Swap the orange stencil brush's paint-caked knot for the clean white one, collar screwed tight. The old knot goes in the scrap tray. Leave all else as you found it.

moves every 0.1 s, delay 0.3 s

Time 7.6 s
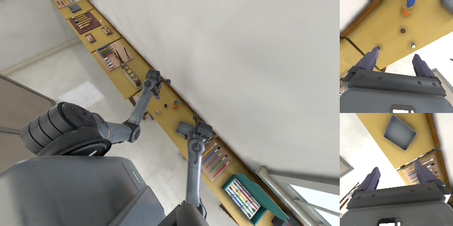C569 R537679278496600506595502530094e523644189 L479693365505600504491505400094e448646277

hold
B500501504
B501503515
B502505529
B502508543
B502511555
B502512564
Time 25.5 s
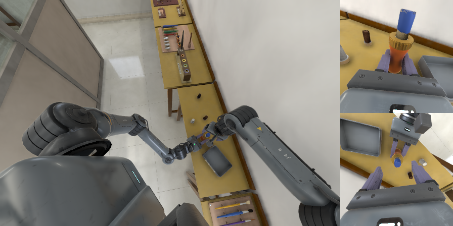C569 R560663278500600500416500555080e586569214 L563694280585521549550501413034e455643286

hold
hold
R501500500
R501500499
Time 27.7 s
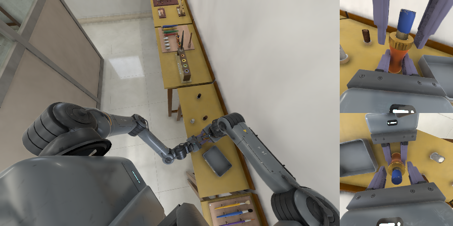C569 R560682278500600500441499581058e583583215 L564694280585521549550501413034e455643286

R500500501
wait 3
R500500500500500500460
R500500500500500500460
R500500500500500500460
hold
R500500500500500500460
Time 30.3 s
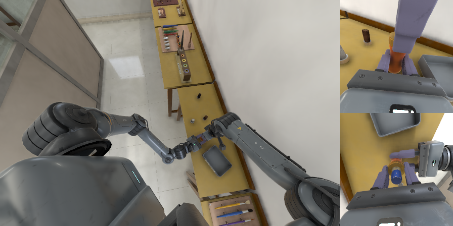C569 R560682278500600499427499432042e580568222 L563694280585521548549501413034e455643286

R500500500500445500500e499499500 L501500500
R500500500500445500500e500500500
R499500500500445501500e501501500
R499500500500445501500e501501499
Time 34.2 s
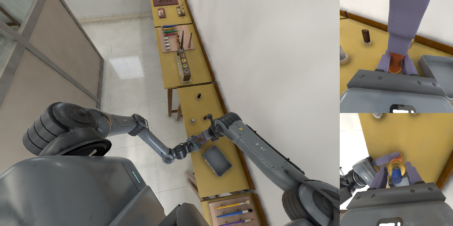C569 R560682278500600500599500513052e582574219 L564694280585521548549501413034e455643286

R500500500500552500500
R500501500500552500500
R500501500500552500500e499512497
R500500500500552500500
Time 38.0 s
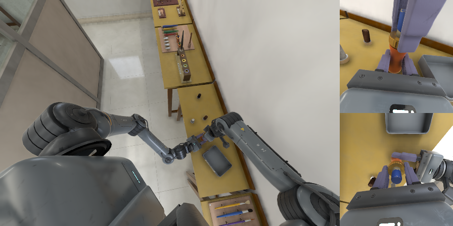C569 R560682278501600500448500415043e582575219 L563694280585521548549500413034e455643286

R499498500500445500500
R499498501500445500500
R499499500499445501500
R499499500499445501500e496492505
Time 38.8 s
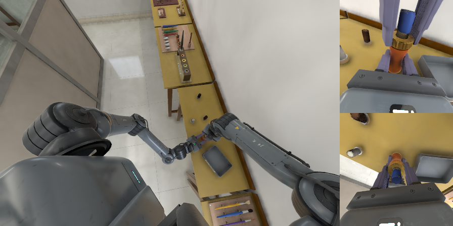C569 R560681278501600500590499457043e578563224 L563693280585521548549500413034e455643286

R500498500500445500500e501499499
R500498500500445500500e502499499
R500499500499446500500e501500499 Le499501501
R500498500499445500500e500499500 Le498501501
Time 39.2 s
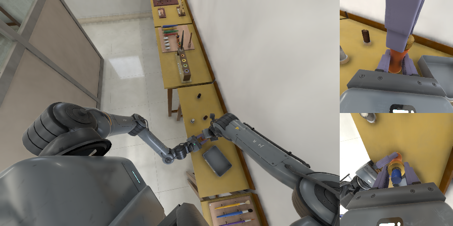C569 R560682278501600501593499538043e578563224 L564694280585521548549501413034e455643286

R500498500500445501500e500498499
R500498500500445501500
R500498500500445500500
R500498500500445500500
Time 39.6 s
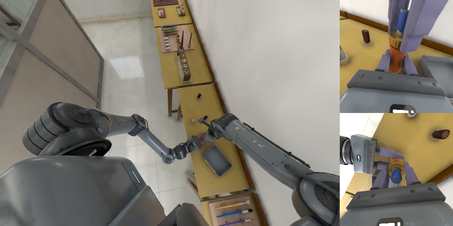C569 R560682278500600501534499594043e578563224 L564694280585521548549501413034e455643286

R500498500499457500500
R500498500500480500500
R500498500500495500500
R500498500
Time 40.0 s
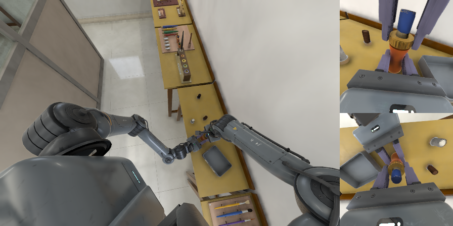C569 R560682278500600500460500592043e574557228 L564694280585521548549501413034e455643285

hold
R500499500
R500501500
R500501500500500501510
hold
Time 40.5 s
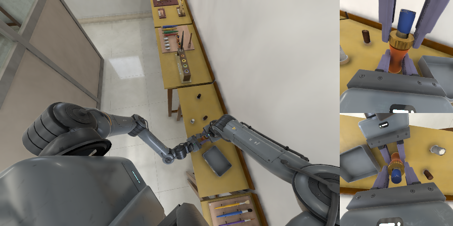C569 R560682278500600500456500590043e574557228 L564694280585521548549501413034e455643285

R500500500
hold
hold
hold
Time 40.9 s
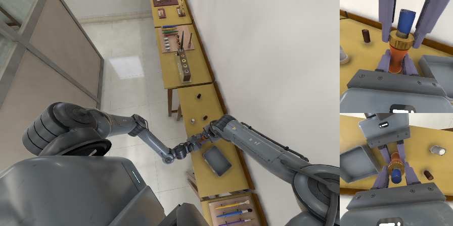C569 R560682278500600500456500590047e574557228 L564695280585521548549501413034e455643285

R500500500500513500500
R500500500500535500500
R500500500500549500500
R500500500500554500500
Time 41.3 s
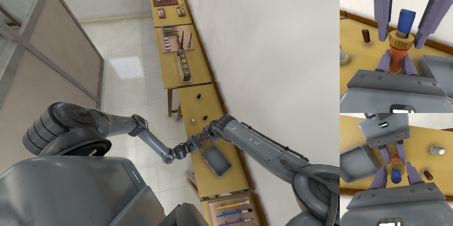C569 R560682278500600500463500593053e574558228 L564695280585521548549501413034e455643285

R500500500500555500500
R501500500500554500500
R501500500500554500500
R500500500500555500500
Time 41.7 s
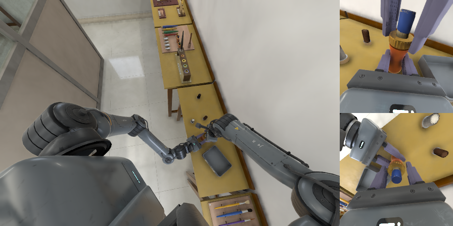C569 R560682278500600500539500592053e579565223 L564695280585521548549501413034e455643285

R500501500500555500500
R500501500500554500500
R500500500500554500500
R500500500500554500500
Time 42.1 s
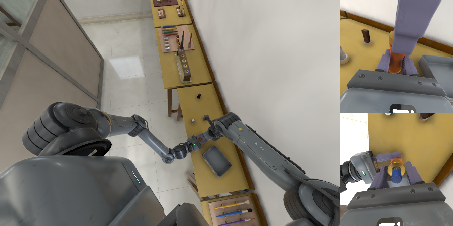C569 R560682278500600500594500533053e582573219 L564695280585521548549501413034e455643285

R500500500500554500500
R500500500500555500500
R500500500500555500500
R500500500500554500500
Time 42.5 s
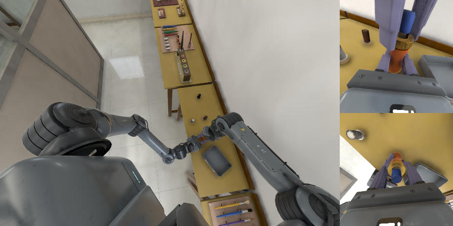C569 R560682278500600500588500453053e583581216 L564695280585521548549501413034e455643285

R500500500500554500500e499508500
R500500500500554500500e500501501
R500500500500554500500e500497502
R500500500500555500500
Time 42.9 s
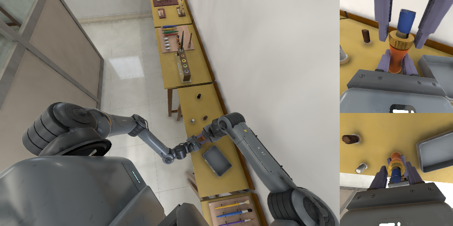C569 R560682278500600500525500403053e583586214 L564694280585521548549501413034e455643285

R499500500500555500500e500501500
R499500500500555501500e501499499
R500499501500555500500e500498501
R501501499499555500500e499500501
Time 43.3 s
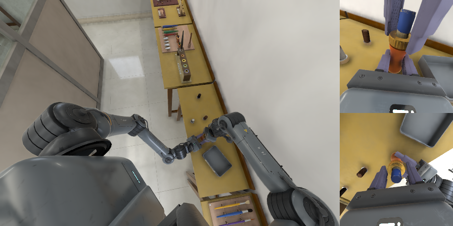C569 R560682278500600500446500416053e583586214 L564694280585521548549501413034e455643286

R500500500500554500500e500500500
R500500500500554500500e501499498
R500500500500555500500e500501499
R500500500500555500500e500502499
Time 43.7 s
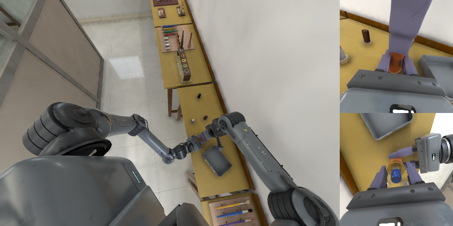C569 R560682278500600500401500483053e582586214 L564694280585521548549501413034e455643286

R500500500500542500500e501498499
R500500500500520500500
R500500500500505500500
hold
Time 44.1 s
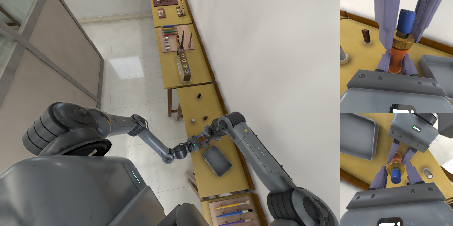C569 R560682278500600500417500555053e583586214 L564694280585521548549501413034e455643286

R500500500500500500487
hold
hold
hold
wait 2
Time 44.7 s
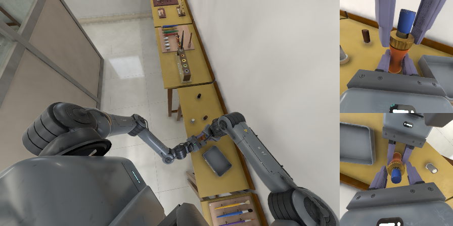C569 R560682278500600500419500559053e583585214 L564694280585521548549501413034e455643286

R500500500500487500490
R500500500500465500490
R500499500500450500490e500485507
R500499501500446500500
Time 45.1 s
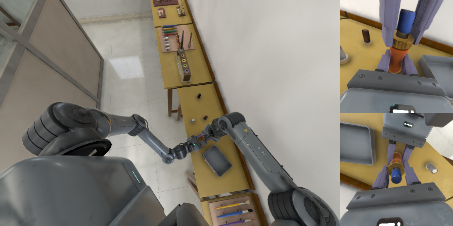C569 R560682278500600500418500557043e583585214 L564694280585521548549501413034e455643286

R499499501500445501500
R499499500500445501500e499482506
R499499500500445500500
R499499500500445500500
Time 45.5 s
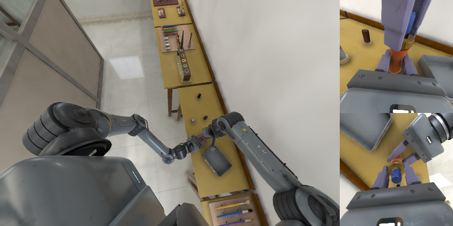C569 R560681278500600500401500487042e582579217 L564694280585521548549501413034e455643286

R499499500500445501500e496481509
R500499500500445501500
R500498501500445501500
R499498501500445500500
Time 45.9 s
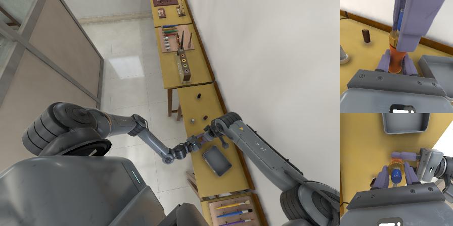C569 R560681278501600500443500418042e581571220 L563694280585521548549501413034e455643286

R499499500500445500500
R499499500499445501500e496492505
R499499500499446501500e499498501 Le500500501
R500498500500445500500e502500499
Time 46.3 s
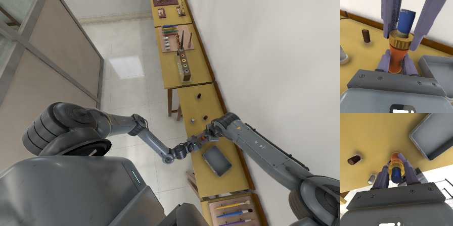C569 R560681278501600500523500403042e578564224 L563694280585521548549500413034e455643286

R500498500500445500500e502500499
R500499500500445501500e501499499
R500499500499445501500e500499500 Le501500500
R500498500500445500500e501499499
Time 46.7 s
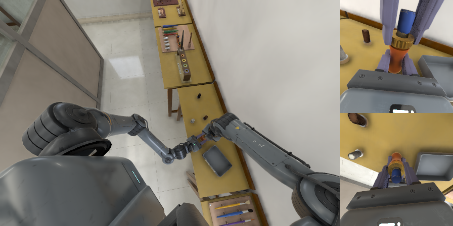C569 R560681278501600500587499451042e578563224 L564694280585521548549500413034e455643286

R500498500500445500500e501499499
R500498500500445500500e499498500
R500498500500445500500e501499499
R500498500500445500500e501499499
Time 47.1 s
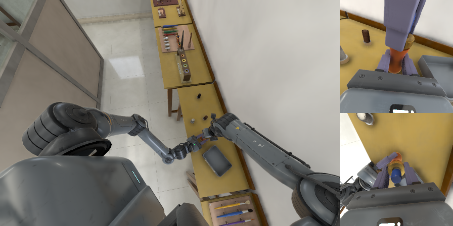C569 R560681278501600501595499532042e578563224 L564694280585521548549501413034e455643286

R500499500500446500500e498495502
R500498500500445500500
R500498500500445500500
R500498500500445500500
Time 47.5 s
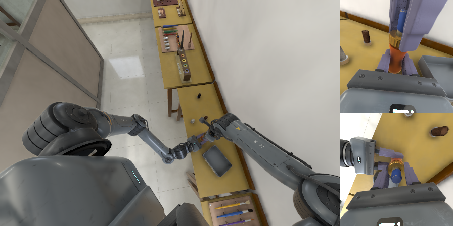C569 R560681278500600501540499592042e578562224 L564694280585521548549501413034e455643286

R500497500500457500500
R500498500500480500500
R500499500499495500500 L500500500
hold
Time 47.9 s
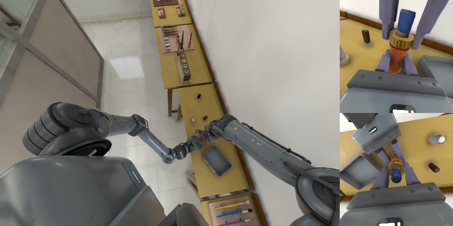C569 R560681278500600501461500592042e574556228 L564694280585521548549501413034e455643286

hold
R500491500500504500500
R501480500501508500500
R501468500500512500500
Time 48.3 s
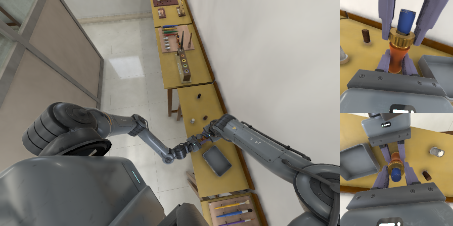C569 R560681278500600500452500588042e573555229 L563694280585521548549501413034e455643286

R501461500500515500500
R506464501500519500500
R511474502500521500500
R518494503499522500500
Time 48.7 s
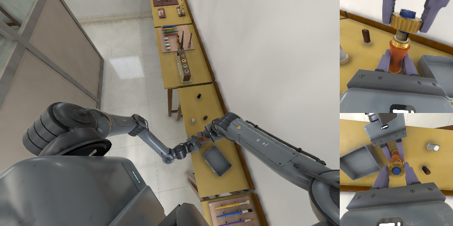C569 R560670278500600500465500594042e576547225 L564694280585521548549501413034e455643286

R525514504500522500500
R530531504500521500500
R532540505500520500500e508544499
R529544505500520500500e505550500
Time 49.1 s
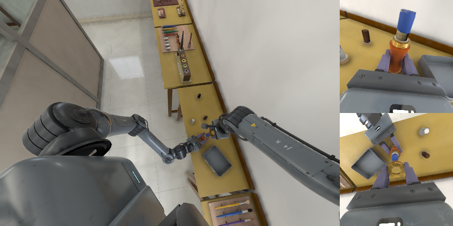C569 R566663279500600500496500600042e579548221 L564694280585521548549501413034e455643286

R524545503501519499500e501548500
R515544503501518499500e496546501
R508541501500516500500e491540504
R503536500500514500500e489532505
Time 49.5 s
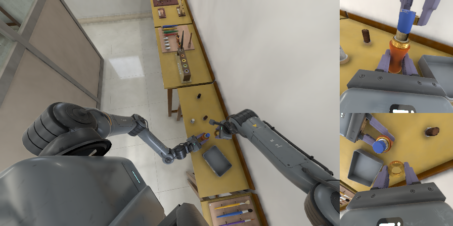C569 R579680281500600500527500596042e580567222 L564694280585521548549501413034e455643286

R501530501501511499500e490527503
R500522501500506499500
R500513500500502500516
R500505501
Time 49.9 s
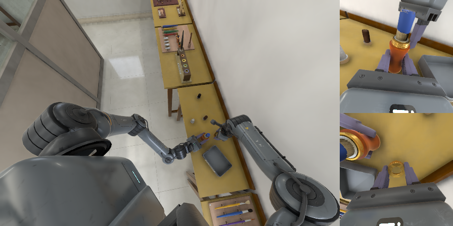C569 R583697281500600500549500587042e576583223 L563694280585521548549501413034e455643286

hold
R500500500
hold
hold
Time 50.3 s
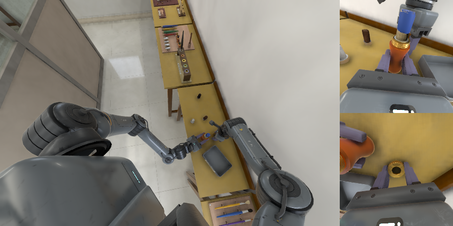C569 R583703282500600500552500585042e574586224 L564694280585521548549501413034e455643286

R500500500
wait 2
R500491500501504500500
R500480501502507500500
R500469501502511500500
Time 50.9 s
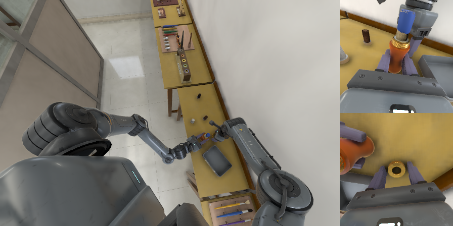C569 R582703281500600500552500585058e574586224 L564694280585521548549501413034e455643286

R499461500503515501500
R497455500504517501500
R495453498505518501500
R490452497506520503500
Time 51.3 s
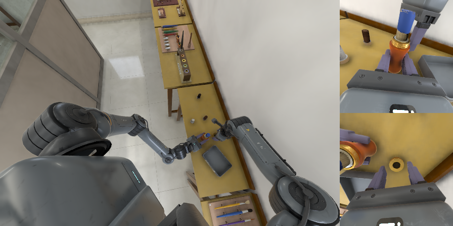C569 R582690282500600504565497576058e582577218 L563694280585521548549501413034e455643286

R486454495507521504492
R478462492509520504500
R470474488510519504500
R465488487511519505500
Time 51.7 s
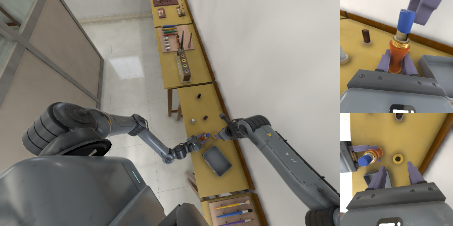C569 R578669280499599514585493553058e591567206 L564694280585521548549501413034e455643286

R465501487512518506500
R475515491511516507500
R487526496509514506500
R495530504506511505500
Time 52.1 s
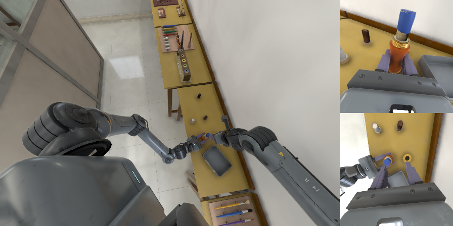C569 R564663275499595530597493525050e597569193 L564694280585521548549501413034e455643286

R498527509504508504500
R499519513502504502500
R499511513e495505513
R499505509
